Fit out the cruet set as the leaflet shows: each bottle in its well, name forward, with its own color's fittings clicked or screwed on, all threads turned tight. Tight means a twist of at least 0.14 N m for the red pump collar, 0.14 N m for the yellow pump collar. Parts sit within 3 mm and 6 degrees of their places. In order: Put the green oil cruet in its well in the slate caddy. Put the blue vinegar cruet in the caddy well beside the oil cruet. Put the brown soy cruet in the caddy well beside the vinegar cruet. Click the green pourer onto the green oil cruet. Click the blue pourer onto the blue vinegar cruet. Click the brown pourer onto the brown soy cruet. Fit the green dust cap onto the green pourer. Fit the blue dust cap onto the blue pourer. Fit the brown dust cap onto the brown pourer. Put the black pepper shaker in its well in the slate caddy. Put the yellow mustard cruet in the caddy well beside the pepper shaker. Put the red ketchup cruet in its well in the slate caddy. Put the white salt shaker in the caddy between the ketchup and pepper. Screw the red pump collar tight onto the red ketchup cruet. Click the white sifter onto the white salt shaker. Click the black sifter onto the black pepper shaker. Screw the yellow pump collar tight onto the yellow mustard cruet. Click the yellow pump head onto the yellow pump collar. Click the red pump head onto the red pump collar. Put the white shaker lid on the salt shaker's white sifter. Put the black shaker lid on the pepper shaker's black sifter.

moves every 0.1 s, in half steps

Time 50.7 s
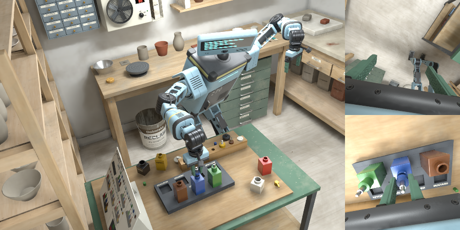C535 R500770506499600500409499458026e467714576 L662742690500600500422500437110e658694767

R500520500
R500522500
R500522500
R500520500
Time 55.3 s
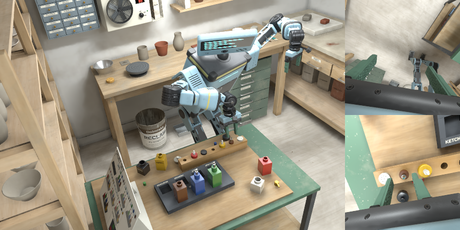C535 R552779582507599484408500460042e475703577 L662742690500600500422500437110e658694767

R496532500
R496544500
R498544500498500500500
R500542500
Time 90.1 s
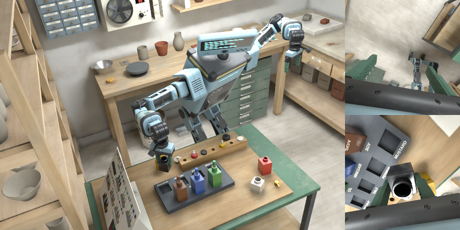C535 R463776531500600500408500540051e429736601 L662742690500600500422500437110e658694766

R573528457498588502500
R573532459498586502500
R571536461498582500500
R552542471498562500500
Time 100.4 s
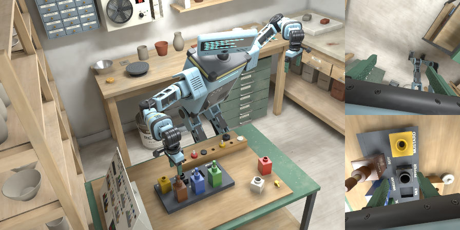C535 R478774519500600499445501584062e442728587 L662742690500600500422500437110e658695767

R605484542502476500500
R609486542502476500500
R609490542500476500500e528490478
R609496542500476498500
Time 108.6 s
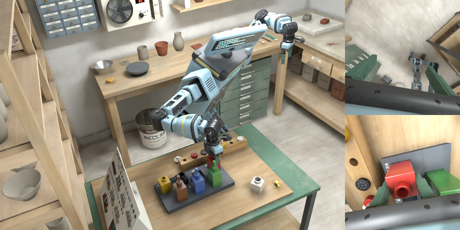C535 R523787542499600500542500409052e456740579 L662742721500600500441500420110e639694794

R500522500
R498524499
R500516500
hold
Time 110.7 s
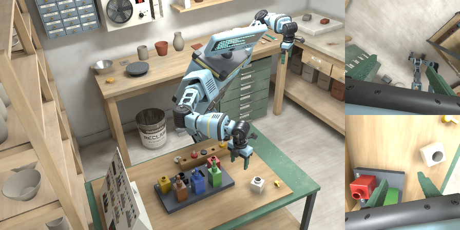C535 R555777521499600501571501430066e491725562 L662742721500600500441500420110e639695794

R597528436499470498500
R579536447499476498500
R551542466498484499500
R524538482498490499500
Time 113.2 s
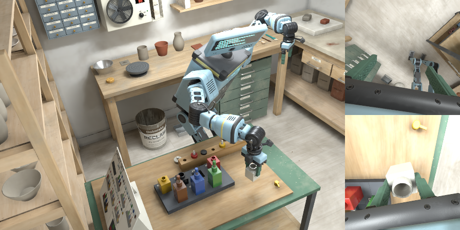C535 R565775511500600499554499416051e505721560 L662742721500600500441500420110e639694794

R440444521502590501500
R440446521502590501500
R440446521500592500500
R440448523500590500500
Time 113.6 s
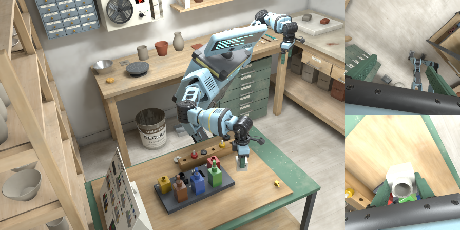C535 R552763515500600499489499401051e491718562 L662742721500600500441500420110e639694794

R440450523502590501500
R440452521502590501500
R440452521502590501500
R440456521500590500500
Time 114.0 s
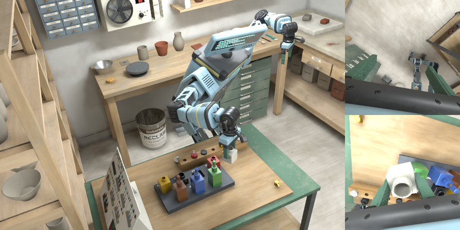C535 R539753520500600500429500429051e480719566 L662742721500600500441500420110e639694794

R443460519499586502500
R456472517501568502500
R470484510502548501500
R477490508500536500500
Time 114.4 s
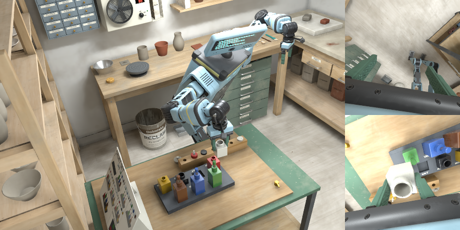C535 R529747523500600500404500473051e474722568 L662742722500600500441500420110e639694794

R477490508500534500500
R477490508500534500500
R479494507500530500500
R484498506500524500500
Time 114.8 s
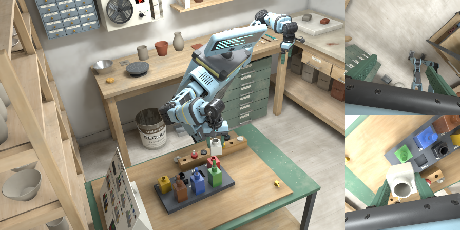C535 R524745525500600499400500498051e471724569 L662742721500600500441500420110e639694794

R486502504500522500500
R486502504500520500500
R486502506500520500500
R486502506500522500500
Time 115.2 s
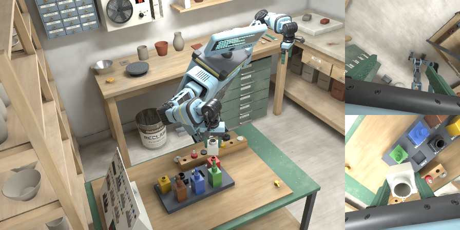C535 R521746526500600499401500514051e468725571 L662742721500600500441500420110e639694794

R486502504500522500500
R486502504500520500500
R488504505500518500500e487492509
R489510503500516500500e487494509
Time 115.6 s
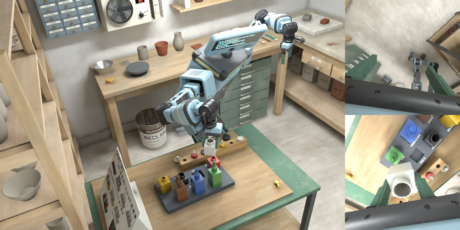C535 R518747527500600500404500528051e466726572 L662742721500600500441500420110e639695794

R489512503500514500500e485496510
R493514504499512502500
R491514504499514502500
R491516504500514500500
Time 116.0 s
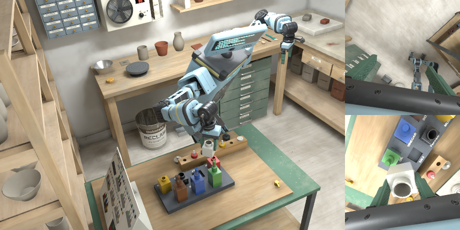C535 R517751527499600500408499538051e462723575 L662742721500600500441500420110e639694794

R491512502499512498500
R491514502500512500500e484474519
R491514504500514500500e487474517
R491514504500512500500e489474516
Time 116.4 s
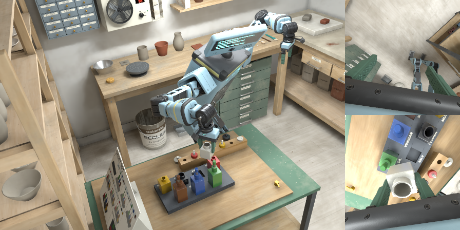C535 R514754528500600500412500547051e459717578 L662742721500600500441500420110e639695794

R491512502500512500500e492476514
R491514502500512500500e492480512
R486526504498520499500e489480516
R475560510498538499500e480476528
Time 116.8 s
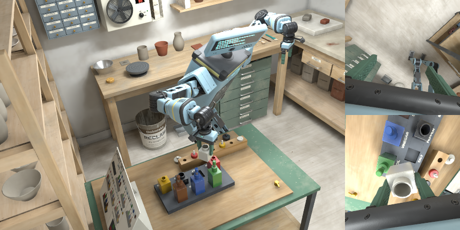C535 R512758528500600500418500557051e457712582 L662742721500600500441500420110e639694794

R461592512500556500500
R455606512500562500500
R459602512500558500500
R473584509498540501500
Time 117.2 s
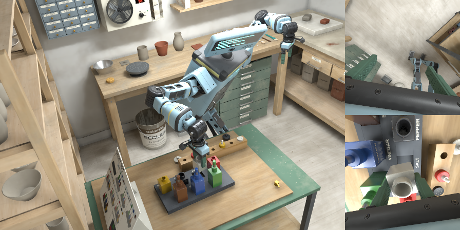C535 R504780531500600500449500586051e453709587 L662742721500600500441500420110e639695794

R484560506498522501500
R493530502500508500500
R498508499
R500498500500500500500
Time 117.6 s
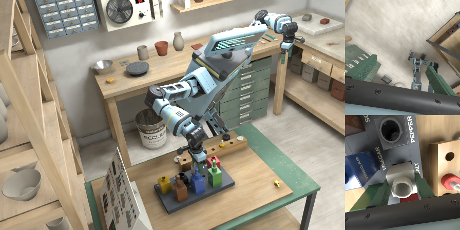C535 R502788532500600500458500591051e453709587 L662742721500600500441500420110e639695794

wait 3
R500500500
R502506501
R503512503501500498500
R501514502
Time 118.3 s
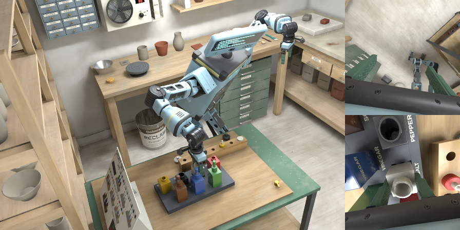C535 R502790532500600500458500591051e453709587 L662742721500600500441500420110e639695794

R499514502
R500516500
R500516500
R500520500
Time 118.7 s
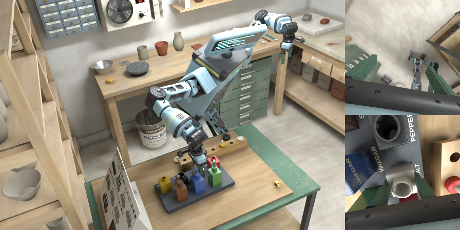C535 R502793532501600500458500591051e454710586 L662742722500600500441500420110e639695794

R500522500
R500514500
hold
hold
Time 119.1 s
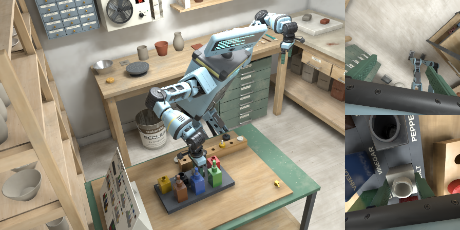C535 R502796533501600500458501591051e454711585 L662742722500600500441500420110e639695794

R500502500500500500511
hold
hold
hold
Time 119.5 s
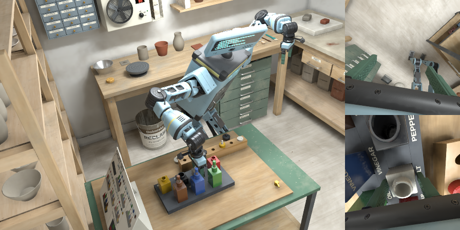C535 R502796532501600500458501591062e454711585 L662742721500600500441500420110e639695794

R500484500
R500454500
R500432506500486500488
R500428516500464500500
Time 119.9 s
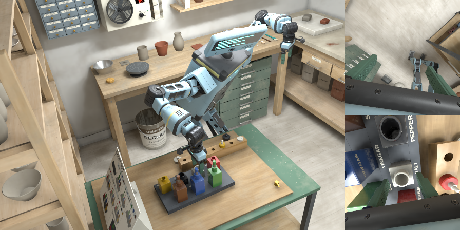C535 R502786533501600500451501587053e453708587 L662742721500600500441500420110e639695794

R497442524502442501500
R496464530502424501500
R495482534502416501500e481498524
R494488536500414500500e481500524
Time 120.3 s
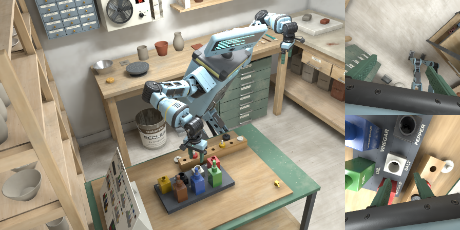C535 R501779540501600500412500547050e449705593 L662742721500600500441500420110e639695794

R495490534500414500500e481500524
R494490536501414502500
R494492536501412502500
R495494534502412501500
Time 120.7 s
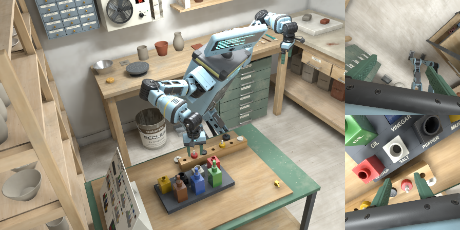C535 R500777548500600500401500484050e446705598 L662742721500600500441500420110e639694794

R495494534502414501500
R494494536500414500500
R494496536500412500500e482508526
R494496536502414501500e483512524
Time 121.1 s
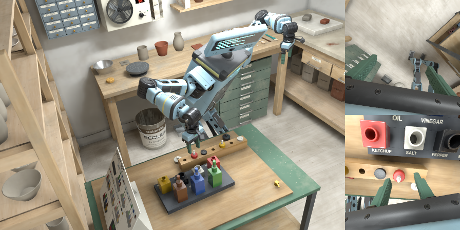C535 R499776555500600500431500427050e442705604 L662742722500600500441500420110e639695794

R496506530502424501500
R496522522500440500500
R498524514500462500500
hold
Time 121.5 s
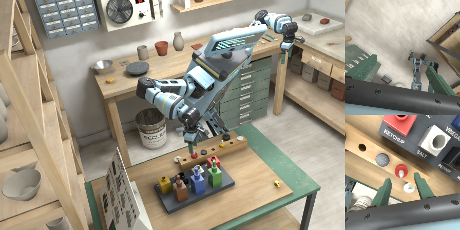C535 R498779560500600500464500407050e440706607 L662742721500600500441500420110e639695794

hold
hold
R502518501
R504534501
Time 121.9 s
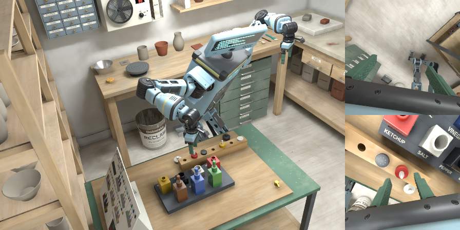C535 R498782560500600500463500407050e440707607 L662742722500600500441500420110e639695794

R504542501
R500542500
R500540500
R500534500500500500460
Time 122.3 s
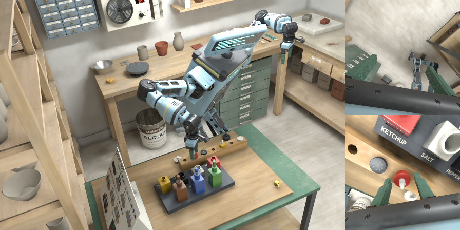C535 R499790560500600500463500407050e441708604 L662742722500600500441500420110e639695794

R500520500500500500460
R500508500500500500460
R500500500500500500464
R500496500
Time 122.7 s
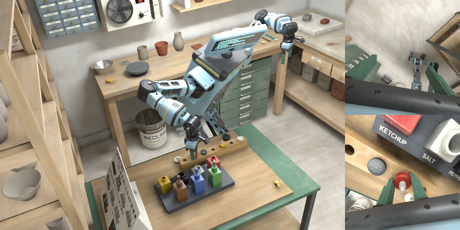C535 R499792560500600500463500407034e442708603 L662742722500600500441500420110e639695794

R500474500e493502510
R500448500
R499436502
R502434501500496500500
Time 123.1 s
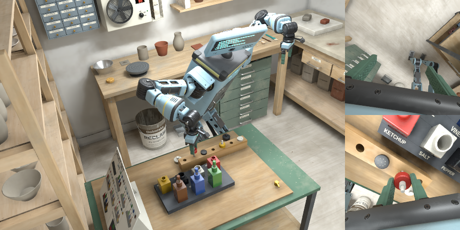C535 R499781560500600500464500407034e440707606 L662742722500600500441500420110e639695794

R512436493500476500500
R521444485502452501500
R529460479502430499500e510522465
R536474477502414499500e512530458
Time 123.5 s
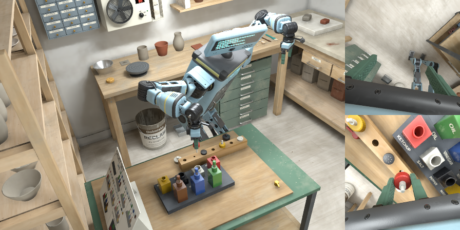C535 R503770557500600500504500400034e441709603 L662742722500600500441500420110e639694794

R539478473500408500500e520530452
R539480473500408500500e521528454
R536480475500410500500e523528455
R536482475500408500500
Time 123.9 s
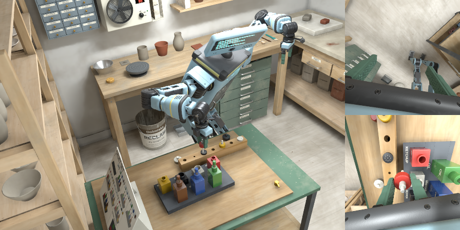C535 R511766551500600500566500425034e446715593 L662742722500600500441500420110e639694794

R537484473500408500500
R539486473500408500500
R538486475500410500500
R536488477500412500500
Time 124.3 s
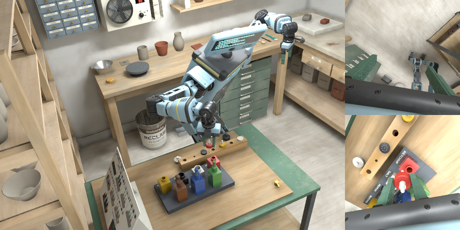C535 R520762545500600500599500484034e453721583 L662742721500600500441500420110e639694794

R528504481501426498500
R521520485500446500500
R511516491500470500500
hold
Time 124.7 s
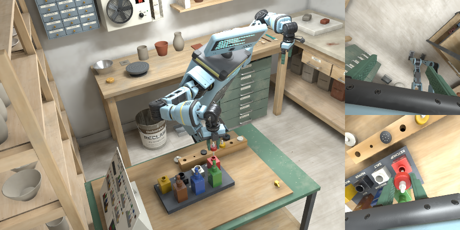C535 R523765542500600500598500518034e457724579 L662742721500600500441500420110e639694794

R500500500
hold
hold
hold
R498512499500476500500
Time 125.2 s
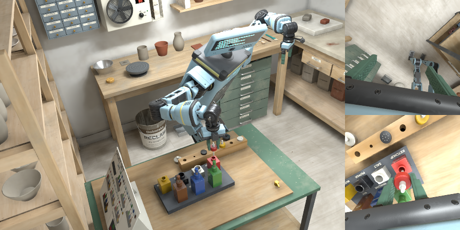C535 R523765543500600500598500520034e457724579 L662742721500600500441500420110e639694794

R497526497499456498500
R497538497499464498500e492500508
R496544499500480500500
R498546499500492500500
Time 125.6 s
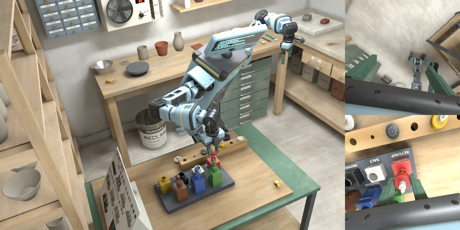C535 R523774542500600500591500542034e456724580 L662742721500600500441500420110e639695794

R500546500
R500534500500496500500
R500520500500488500500
R500512500500464500500
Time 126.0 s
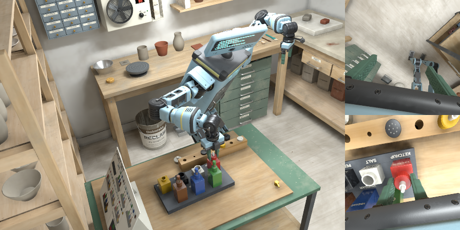C535 R523780542501600500588499548034e455724580 L662742721500600500441500420110e639695794

R500510500500442500500
R500512500500436500500
R500512500500442500500
R500506500500464500500
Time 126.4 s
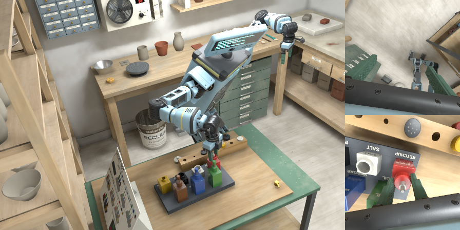C535 R523781542501600500561499579035e455723580 L662742722500600500441500420110e639695794

hold
hold
R498504499499542502505
R498504499499590502500
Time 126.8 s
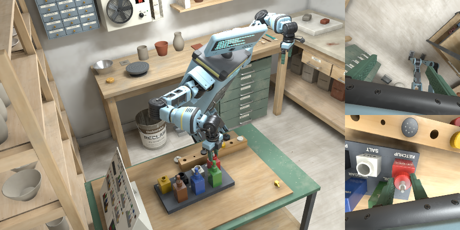C535 R523781542501600499574500567035e455723580 L662742722500600500441500420110e639695794

R499502498500612500500e501506498
R499502498500614500500
R499502498499614502500
R498504499499614502500
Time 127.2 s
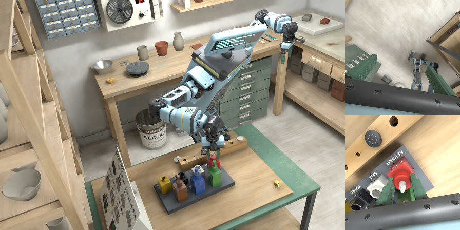C535 R523781542501600499599499489035e455724580 L662742722500600500441500420110e639694794

R498504499499612502500
R498502499500612500500
R498502499500614500500
R498502499499614502500e500502500
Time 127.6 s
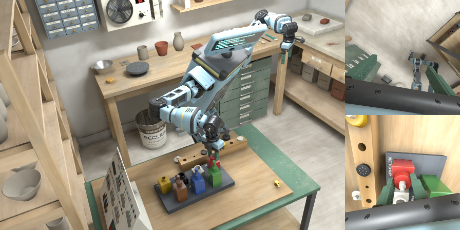C535 R523781542500600500558499419035e456723580 L662742722500600500441500420110e639694794

R498504499499614502500
R498502499499612502500
R498502499499612502500
R498502499499614502500e501504498
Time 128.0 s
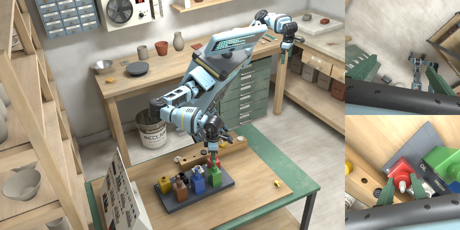C535 R523781542500600500479500402035e456723580 L662742722500600500441500420110e639695794

R498502499499614502500
R498502499498612501500
R498502499498612501500
R498502499499612502500
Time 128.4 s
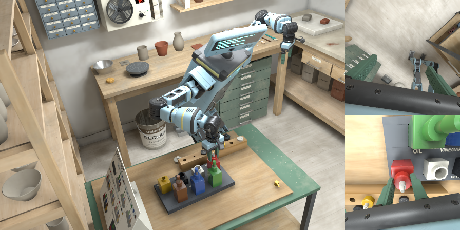C535 R523781542500600501413500451035e456723580 L662742722500600500441500420110e639695794

R498504499499612502500
R498502499498612501500e500502500
R498502499498614501500
R498502499499614502500
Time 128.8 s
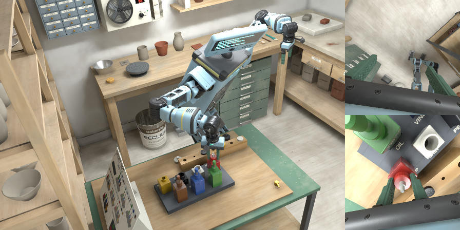C535 R523781542501600501405500532035e456722580 L662742722500600500441500420110e639695794

R498502499499612502500
R498502499499612502500
R498502499499612502500e501506498
R498502499499612502500
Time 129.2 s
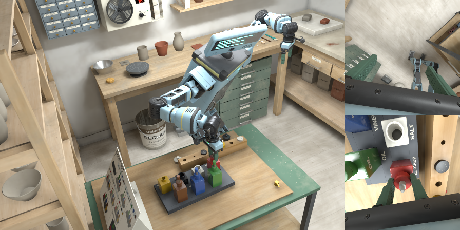C535 R523781542501600500460500592035e456722580 L662742722500600500441500420110e639694794

R500502500499612502500
R500502500500606500500
R498502499500564500500
R498502499500524500500
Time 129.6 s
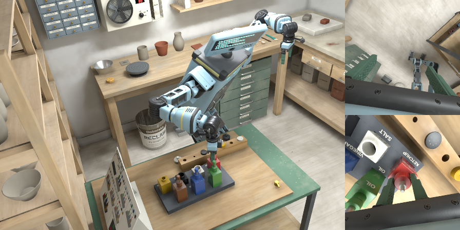C535 R523782542501600500519500598035e456721580 L662742722500600500441500420110e639694794

hold
hold
R500502500499500502511
hold
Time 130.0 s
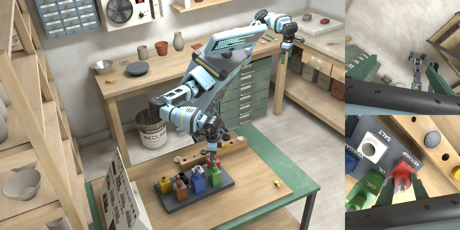C535 R523782542500600500520500598044e456721580 L662742722500600500441500420110e639694794

hold
hold
R500500500500492500500
R500498500500452500500
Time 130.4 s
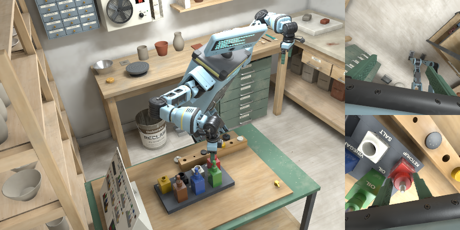C535 R523782542500600500513500599046e456721580 L662742722500600500441500420110e639694794

R500498500502410501500
R500498500502392501500
R500500500502388499500
R500500500501388498500e500506500
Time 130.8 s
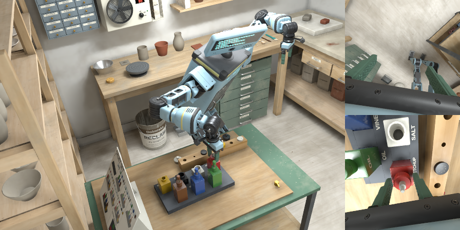C535 R523782542500600501438499579046e456721580 L662742721500600500441500420110e639694794

R500500500500388500500
R500500500500388500500
R500500500500388500500
R500500500502388501500
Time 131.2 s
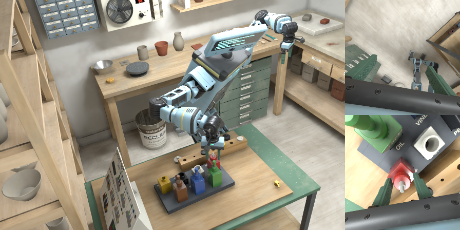C535 R523782542500600500400500507046e456722580 L662742721500600500441500420110e639695794

R500500500502388501500
R500500500500388500500e501508498
R500500500500388500500
R500500500502388501500
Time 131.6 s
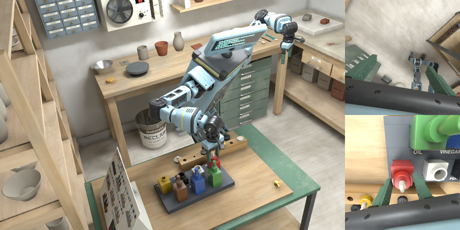C535 R523781542499600500428500431046e456723580 L662742721500600500441500420110e639694794

R500502500502388501500
R500500500500388500500
R500498500500388500500
R500498500500386500500
